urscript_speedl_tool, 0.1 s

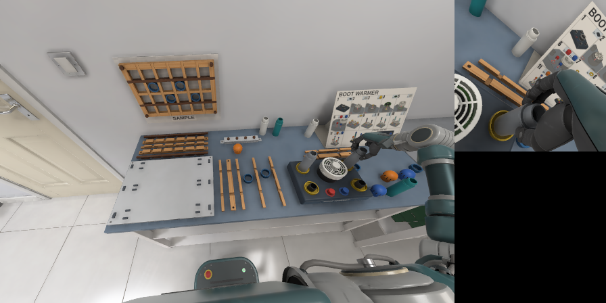R 556 510 394, 3 100 0, -9 0 100, 31, tips 16 23 124, 24 67 125, 7 69 125, -10 42 56, -22 42 51. Base. Camera 667, 0 78 62, 100 0 0

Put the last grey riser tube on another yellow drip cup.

speedl(in_tool([0.003, 0.001, 0.021, 0.00, 0.00, 0.00]), a=5)
rq_move(214)
set_thumb([0.000, 0.000, 0.000])
set_index([0.000, 0.000, 0.000])
set_middle([0.000, 0.000, 0.000])
set_ring([0.000, 0.000, 0.000])
set_little([0.000, 0.000, 0.000])
set_base([0.000, 0.000, 0.00])
